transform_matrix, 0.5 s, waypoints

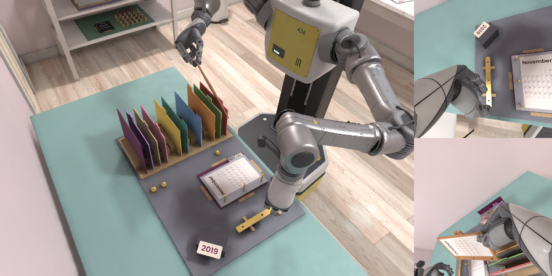R 593 -8 293, 29 89 -35, 85 -41 -33, 0, tips 18 46 133, 18 58 135, 7 48 68, -11 47 60. L 635 401 94, -51 -23 -83, -75 -36 56, 32, tips 15 -27 134, 25 -75 135, 7 -75 135, -11 -44 71. Base. Camera 1092 633 853, -43 -51 -75, -77 64 1
right matrix: 0.441 0.849 0.292 0.593 0.203 -0.411 0.889 -0.008 0.875 -0.332 -0.353 0.293; gripper: 0.000; thumb: 0.018 0.046 0.133; index: 0.018 0.058 0.135; middle: 0.007 0.048 0.068; ring: -0.011 0.047 0.060
left matrix: 0.426 -0.749 -0.508 0.635 -0.905 -0.360 -0.227 0.401 -0.013 0.557 -0.831 0.094; gripper: 0.032; thumb: 0.015 -0.027 0.134; index: 0.025 -0.075 0.135; middle: 0.007 -0.075 0.135; ring: -0.011 -0.044 0.071
base: 0.000 0.000 0.000

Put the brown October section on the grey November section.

right matrix: 0.636 0.571 0.520 0.582 -0.245 -0.489 0.837 0.080 0.732 -0.660 -0.171 0.274; thumb: 0.023 0.085 0.108; index: 0.028 0.014 0.105
left matrix: 0.426 -0.749 -0.508 0.634 -0.905 -0.360 -0.228 0.401 -0.012 0.557 -0.831 0.094; thumb: 0.014 -0.026 0.134
